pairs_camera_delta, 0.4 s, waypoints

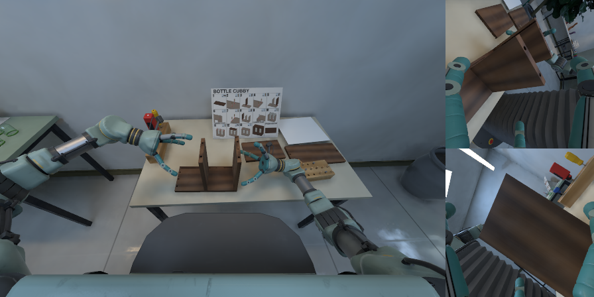R 91 47 640, -96 -18 -21, -28 63 72, 142, tips 0 -101 134, 88 50 134, -88 51 134. L -157 11 577, 88 31 36, 48 -55 -68, 142, tips 0 89 143, 76 -44 143, -76 -44 143. Base. Head 0 49. Camera 686, 0 -66 -76

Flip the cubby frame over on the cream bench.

R: position x=+0 y=+0 z=+0 rotation rx=+0.0 ry=+0.1 rz=-0.1 thumb thumb_x=+0 thumb_y=-1 thumb_z=+0 index index_x=-1 index_y=+0 index_z=-1 middle middle_x=+0 middle_y=+0 middle_z=+0 | L: position x=+29 y=+32 z=+44 rotation rx=-1.0 ry=+24.2 rz=-21.6 thumb thumb_x=+0 thumb_y=+0 thumb_z=+0 index index_x=+0 index_y=+0 index_z=+0 middle middle_x=+0 middle_y=+0 middle_z=+0 | base forward=+0 left=+0 turn_left=+0.0
